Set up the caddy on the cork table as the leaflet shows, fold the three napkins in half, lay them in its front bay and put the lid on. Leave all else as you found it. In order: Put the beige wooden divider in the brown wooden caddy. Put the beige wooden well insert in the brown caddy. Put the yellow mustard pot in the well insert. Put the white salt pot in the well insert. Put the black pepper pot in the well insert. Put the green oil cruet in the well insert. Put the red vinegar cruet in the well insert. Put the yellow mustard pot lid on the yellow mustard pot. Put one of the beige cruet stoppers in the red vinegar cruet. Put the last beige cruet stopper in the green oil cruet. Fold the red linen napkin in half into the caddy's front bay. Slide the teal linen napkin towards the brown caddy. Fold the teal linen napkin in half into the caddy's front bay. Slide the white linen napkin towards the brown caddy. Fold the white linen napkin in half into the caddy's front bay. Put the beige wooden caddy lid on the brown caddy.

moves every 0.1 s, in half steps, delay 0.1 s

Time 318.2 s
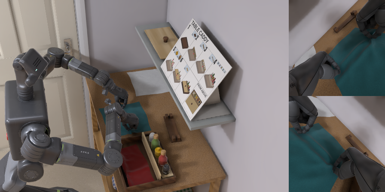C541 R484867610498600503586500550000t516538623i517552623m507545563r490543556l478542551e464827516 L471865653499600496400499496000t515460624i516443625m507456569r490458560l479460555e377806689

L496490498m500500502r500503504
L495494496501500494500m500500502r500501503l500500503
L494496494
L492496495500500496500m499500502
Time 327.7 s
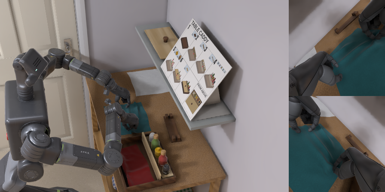C541 R484867610498600503586500550000t516538623i517553623m507545563r490543556l478542551e464827516 L474866654502600497400502496013t515473624i515434625m507456574r490460566l478461560e379808688

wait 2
L499498498
L499502498
L499506498
L498508497
hold
L499506498
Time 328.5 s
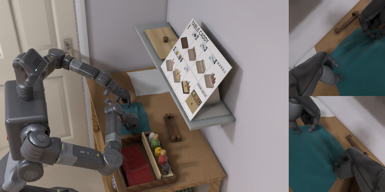C541 R484867610498600503586500550000t516539623i517553623m507545563r490543556l478542551e464827516 L474867654502600497400502496013t515473624i515434625m507456574r490460566l478461560e379808688

hold
Lt500500501
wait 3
Lt501499500
L497506499
hold
L499504498499500503500
hold
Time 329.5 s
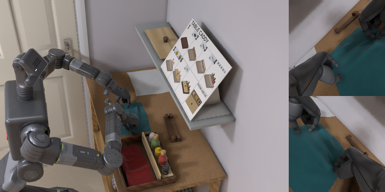C541 R484867610498600503586500550000t516538623i517553623m507545563r490543556l478542551e464827516 L474867654501600497400501496012t515473625i515434625m507456574r490460566l478461560e379808688

hold
L498504497
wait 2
Li499499500
L499506498t501495500i500504500
Lt500495500
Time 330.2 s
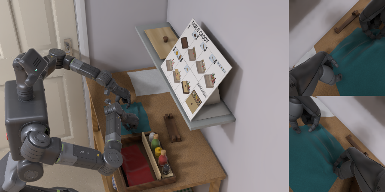C541 R484867610498600503586500550000t516538623i517553623m507545563r490543556l478542551e464827516 L474867654500600496400500496012t515472625i515434625m507456574r490460566l478461560e379808688

L499504498t500494500
Lt500499499i500504500
Li500504500
L499504498i500504500
